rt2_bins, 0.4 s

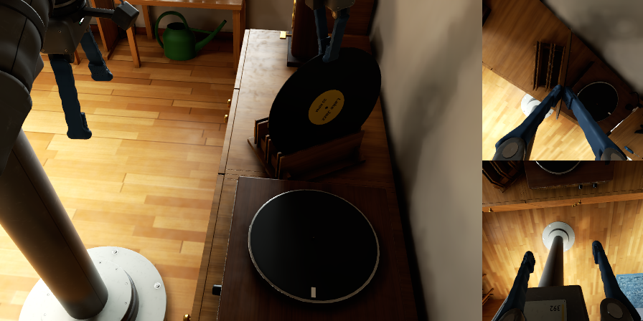R 327 -94 418, 0 0 -100, 9 -100 0, 124. L 717 191 345, 12 -1 -99, 49 -87 7, 1. Camera 618 -581 850, -7 67 -74, 99 11 0

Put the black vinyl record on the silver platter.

0 128 128 128 128 128 128 0 125 120 173 122 124 137 255
